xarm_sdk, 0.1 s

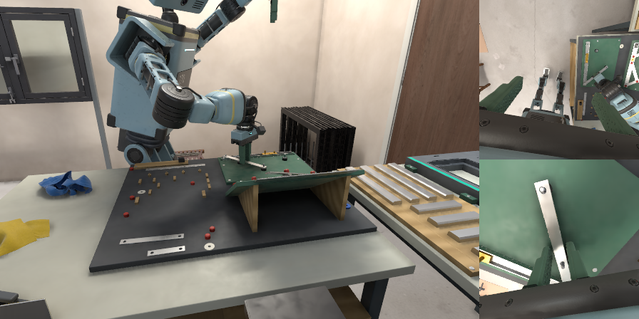R 381 -271 50, 0 0 -100, -55 -84 0, 24. L 483 16 556, 0 0 -100, 0 -100 0, 110. Base. Camera 419 -1247 445, -6 92 -38, 100 6 0
right.set_servo_cartesian([380.6, -271.3, 50.0, -179.9, -0.1, -33.3])
right.set_gripper_position(186)
left.set_servo_cartesian([483.0, 16.1, 555.8, 179.9, 0.0, 0.1])
left.set_gripper_position(850)
base.move(0.0, 0.0, 0.0)

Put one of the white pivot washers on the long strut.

right.set_servo_cartesian([378.7, -273.4, 63.0, -179.9, -0.1, -33.3])
base.move(0.0, 0.1, 0.0)
